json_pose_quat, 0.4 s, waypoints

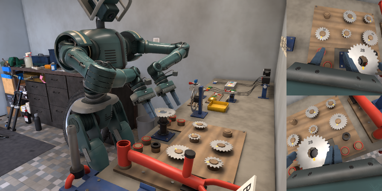R 369 -90 124, 56 -11 -82, -18 -98 1, 3. L 404 73 127, 57 -8 -82, -16 -99 -1, 59. Base. Camera 777 -834 469, -50 82 -28, 86 51 -3
{"right": {"position": [0.369, -0.090, 0.124], "rotation": [0.032, 0.951, -0.084, 0.296], "gripper": 0.003}, "left": {"position": [0.404, 0.073, 0.127], "rotation": [0.019, 0.950, -0.079, 0.301], "gripper": 0.059}, "base": [0.000, 0.000, 0.000]}

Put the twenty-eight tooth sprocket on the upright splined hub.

{"right": {"position": [0.369, -0.084, 0.122], "rotation": [0.023, 0.952, -0.068, 0.296], "gripper": 0.007}, "left": {"position": [0.400, 0.070, 0.125], "rotation": [0.026, 0.951, -0.073, 0.301], "gripper": 0.062}}
